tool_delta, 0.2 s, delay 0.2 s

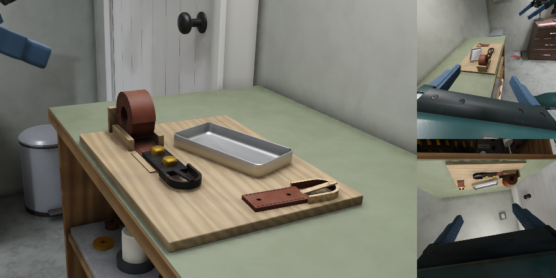R -199 102 517, 61 45 65, -73 1 68, 110. L -329 112 982, 70 33 -63, -71 38 -59, 110. Base. Camera 329, 1 35 94, 100 -4 0

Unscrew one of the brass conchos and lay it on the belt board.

R500500502500500500500 L499499500500500500500 B549503585
